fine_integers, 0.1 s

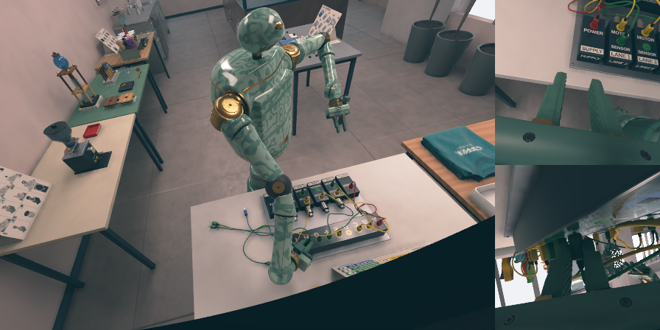R 412 -343 84, 15 87 -47, -99 17 1, 14. L 342 247 209, 51 -57 -64, -74 -67 0, 26. Base. Camera 505 -728 985, -45 52 -73, 83 54 -13
41233,-34283,8419,-13986,16662,8478,1384,34191,24690,20949,23495,-10449,10921,2584,0,0,0

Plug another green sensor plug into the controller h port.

41255,-34270,7695,-14016,16744,8442,0,34291,24654,20925,23502,-10449,10909,2584,4,1,1
